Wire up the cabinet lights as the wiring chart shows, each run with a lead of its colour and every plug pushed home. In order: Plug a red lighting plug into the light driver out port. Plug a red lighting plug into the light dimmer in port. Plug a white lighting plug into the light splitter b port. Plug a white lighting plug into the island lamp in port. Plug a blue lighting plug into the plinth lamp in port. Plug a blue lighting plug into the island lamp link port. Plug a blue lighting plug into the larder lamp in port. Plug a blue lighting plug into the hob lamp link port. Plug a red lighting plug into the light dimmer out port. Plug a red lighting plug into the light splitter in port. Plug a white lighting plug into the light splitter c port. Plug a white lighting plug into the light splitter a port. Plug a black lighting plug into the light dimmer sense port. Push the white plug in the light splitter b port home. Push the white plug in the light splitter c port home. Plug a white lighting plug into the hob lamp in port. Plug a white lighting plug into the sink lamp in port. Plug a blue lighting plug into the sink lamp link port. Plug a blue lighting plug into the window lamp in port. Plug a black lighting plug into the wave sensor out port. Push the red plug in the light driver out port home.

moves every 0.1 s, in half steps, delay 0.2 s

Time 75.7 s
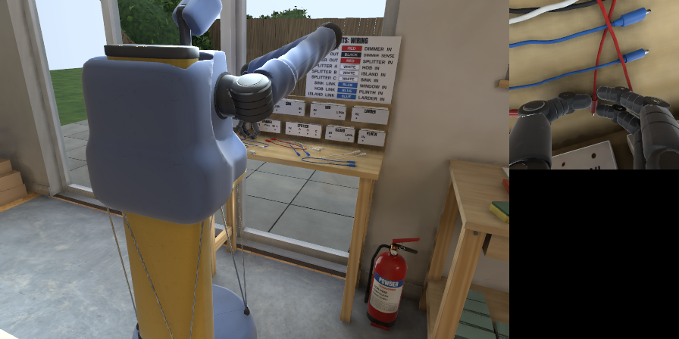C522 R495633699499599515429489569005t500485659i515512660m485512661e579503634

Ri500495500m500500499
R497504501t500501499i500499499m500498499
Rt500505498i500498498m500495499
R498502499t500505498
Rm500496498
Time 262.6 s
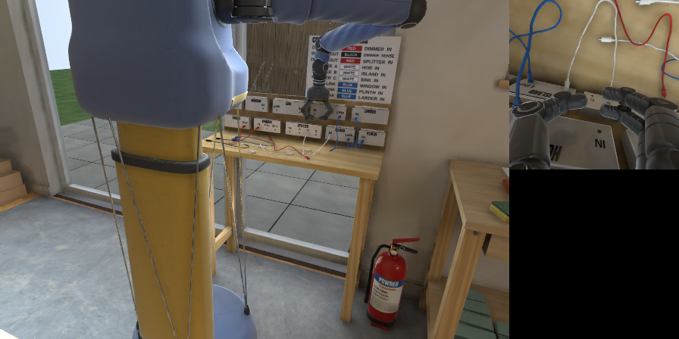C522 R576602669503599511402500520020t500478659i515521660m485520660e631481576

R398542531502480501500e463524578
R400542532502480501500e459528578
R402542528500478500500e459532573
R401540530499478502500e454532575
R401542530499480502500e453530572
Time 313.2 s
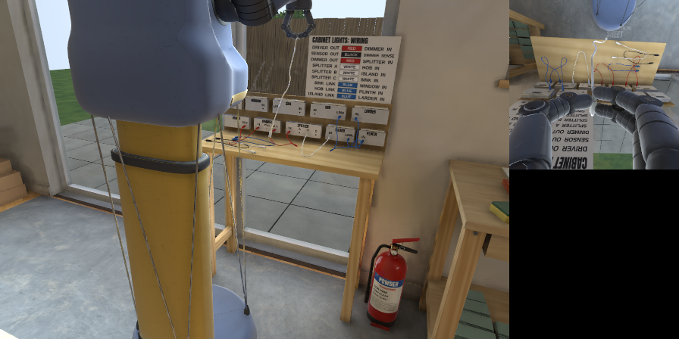C522 R548504645503599512410498543001t500486659i515507660m485512661e619409557

hold
hold
hold
hold
hold
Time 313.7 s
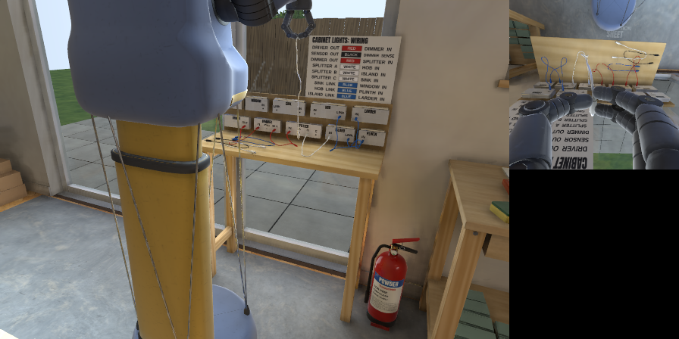C522 R548504645503599512410498543001t500486659i515507660m485512661e619409557

hold
hold
hold
hold
hold
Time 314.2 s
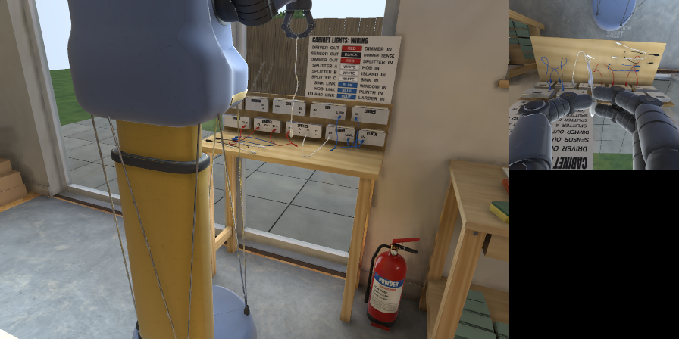C522 R548504645503599512410498543001t500486659i515507660m485512661e619409557

hold
hold
hold
hold
hold
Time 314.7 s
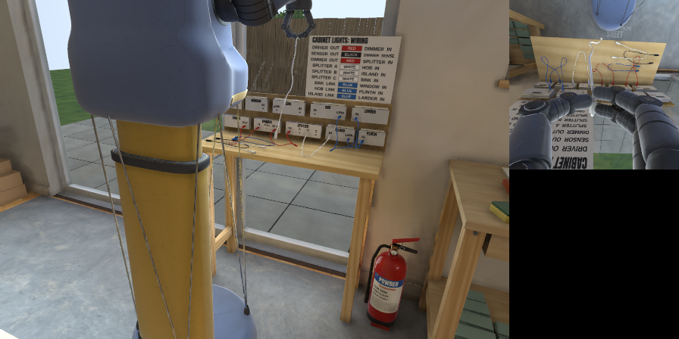C522 R548504645503599512410498543001t500486659i515507660m485512661e619409557

hold
hold
hold
hold
hold
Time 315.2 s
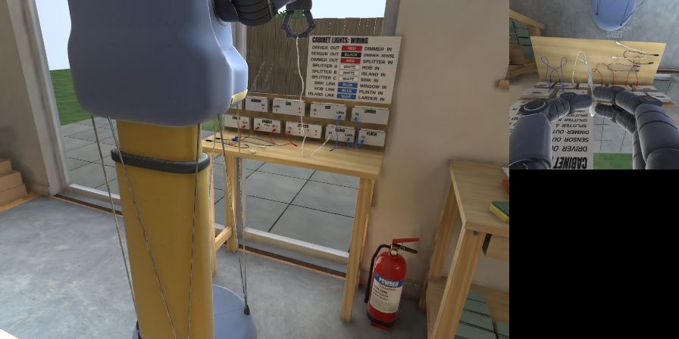C522 R548504645503599512410498543001t500486659i515507660m485512661e619409557

hold
hold
hold
hold
hold
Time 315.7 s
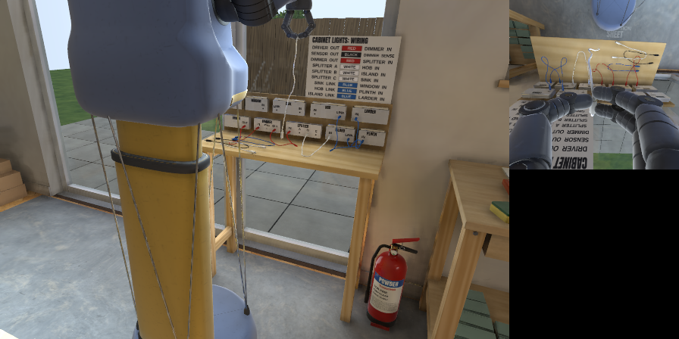C522 R548504645503599512410498543001t500486659i515507660m485512661e619409557

hold
hold
hold
hold
hold
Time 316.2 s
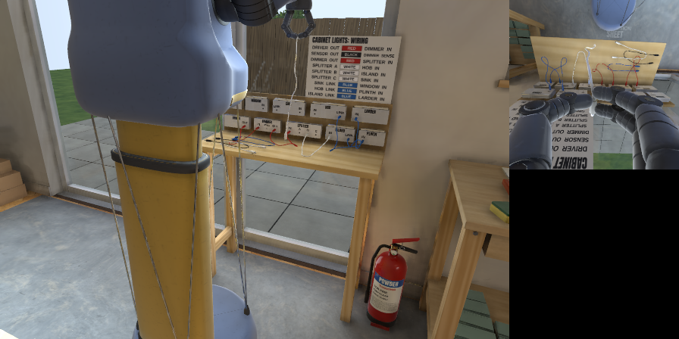C522 R548504645503599512410498543001t500486659i515507660m485512661e619409557

hold
hold
hold
hold
hold
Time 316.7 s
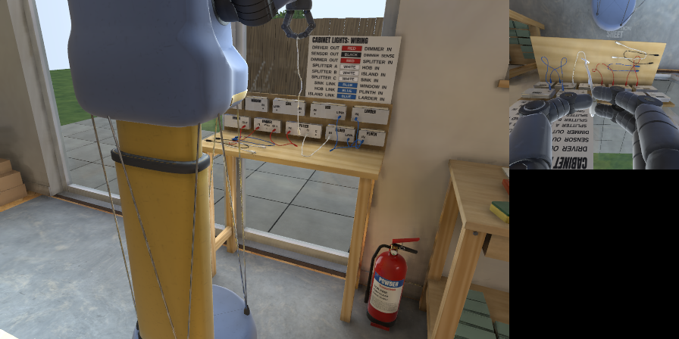C522 R548504645503599512410498543000t500486659i515506660m485512661e619409557

hold
hold
hold
hold
hold
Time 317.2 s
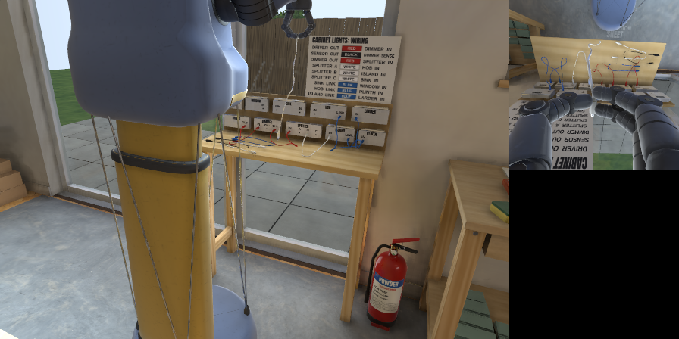C522 R548504645503599512410498543000t500486659i515506660m485512661e619409557

hold
hold
hold
hold
hold
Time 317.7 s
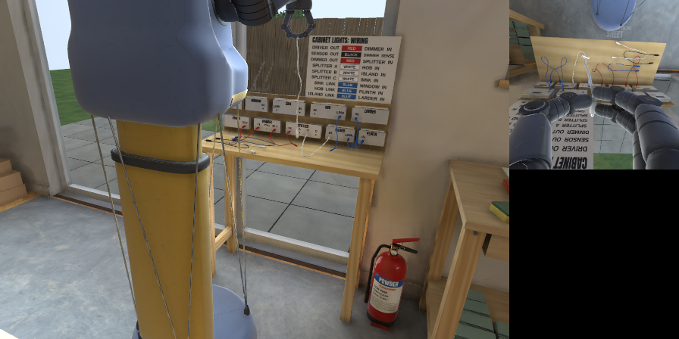C522 R548504645503599512410498543000t500486659i515506660m485512661e619409557

hold
hold
hold
hold
hold
